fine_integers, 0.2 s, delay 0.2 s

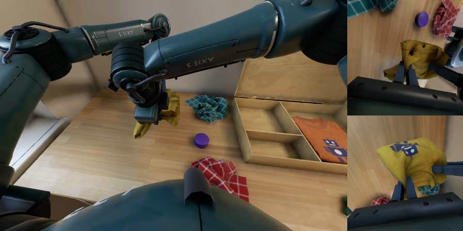R 384 99 882, 39 -5 -92, 92 4 39, 9. L 489 105 884, -38 -9 -92, -92 -4 38, 7. Base. Head 8 46. Camera 109 11 1174, 69 10 -72, 14 -99 0
38416,9888,88199,19449,20117,3420,873,48879,10534,88420,20234,-19171,-3071,735,0,0,0,1399,8017

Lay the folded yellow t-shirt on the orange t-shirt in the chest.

38515,9140,91557,18801,20757,3495,442,48833,10371,91737,20795,-18439,-3009,538,-1,7,-1,1418,8019
